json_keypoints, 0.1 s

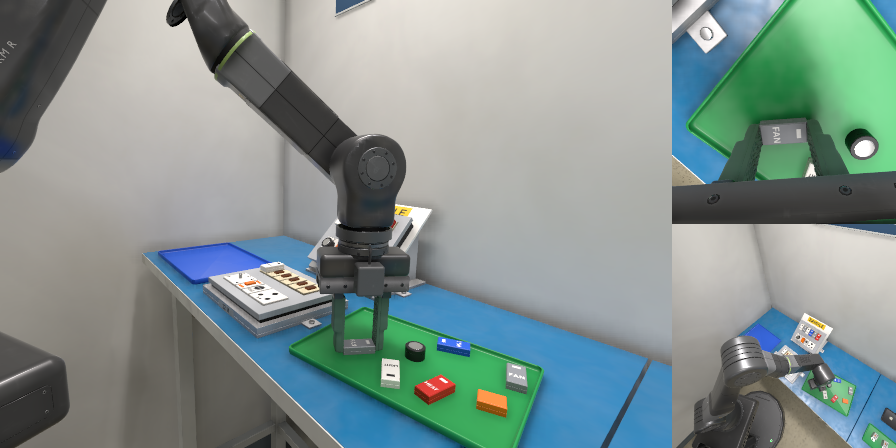R 340 -450 21, 0 0 -100, 55 -83 0, 41. Camera -59 -587 248, 90 40 -17, 41 -91 4
{"arm": {"points": [339.2, -450.5, 141.4, 322.7, -424.8, 21.4, 356.4, -475.9, 21.4]}}

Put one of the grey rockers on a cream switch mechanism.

{"arm": {"points": [343.7, -444.4, 175.1, 329.6, -423.1, 55.1, 358.5, -465.7, 55.2]}}
